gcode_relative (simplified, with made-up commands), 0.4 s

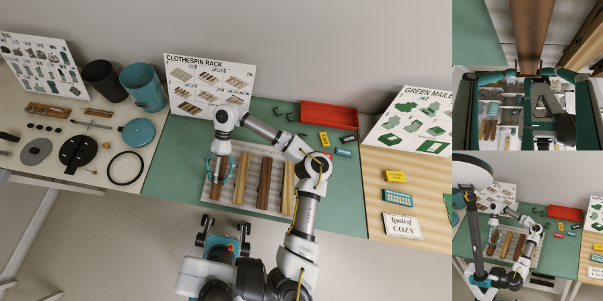R 404 75 912, -71 1 -71, -35 -88 33, 33, tips 0 -32 199, 30 18 200, 1 0 198. Base. Camera 281 7 1635, 35 7 -93, 18 -98 0

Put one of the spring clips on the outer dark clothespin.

G91 G1 X-0.2 Y-0.1 Z-16.5 A0.0 B0.0 C0.0 S17.9
M100 (thumb) 0.0 -1.1 0.6
M100 (index) 1.5 2.4 1.0
M100 (middle) 0.3 -1.2 -0.2
